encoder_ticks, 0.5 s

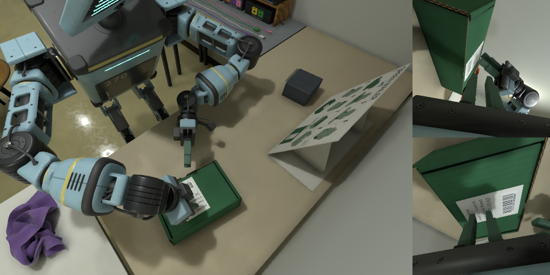R joints 127 25 -90 64 109 -73 -44, 672 -110 100, 7 42 -91, -99 16 0, 19. L joints 113 28 -97 117 -7 -52 6, 571 -47 118, 77 -60 -19, 22 -3 98, 16. Torso joints 281. Base. Camera 862 -187 714, -45 34 -83, 63 77 -3
3497,2333,1018,2773,3288,1217,1544,19,3334,2368,940,3383,1974,1452,2121,16,281,0,0,2048

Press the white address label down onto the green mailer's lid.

3499,2407,992,2961,3262,1272,1650,19,3380,2515,950,3456,2024,1532,2100,40,283,0,0,2048
